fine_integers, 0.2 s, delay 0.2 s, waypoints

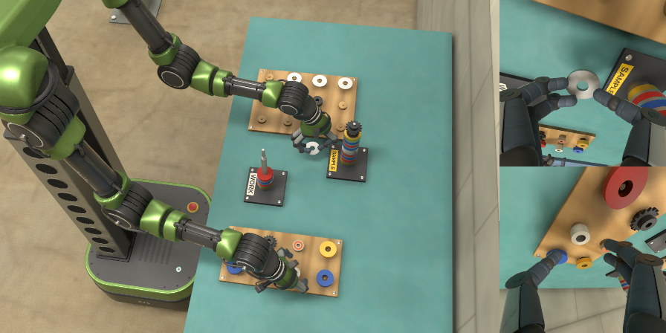R 622 -290 63, 23 41 -88, -70 70 14, 62, tips 0 -40 146, 12 39 147, -12 39 147. L 627 102 48, -2 -17 -99, 99 16 -5, 26, tips 0 23 129, 12 -27 132, -12 -14 128. Base. Camera 672 -815 1604, -13 47 -87, 99 16 -6
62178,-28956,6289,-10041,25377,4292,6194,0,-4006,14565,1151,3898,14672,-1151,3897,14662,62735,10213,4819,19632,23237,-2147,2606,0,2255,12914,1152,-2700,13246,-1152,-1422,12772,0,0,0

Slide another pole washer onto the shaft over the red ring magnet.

62126,-28993,6333,-9998,25374,4311,6245,0,-3999,14570,1152,3925,14671,-1152,3941,14649,62439,18270,4819,17894,24695,-1636,1105,0,1237,12431,1151,-1316,12674,-1151,-1395,12757,-23,-30,0
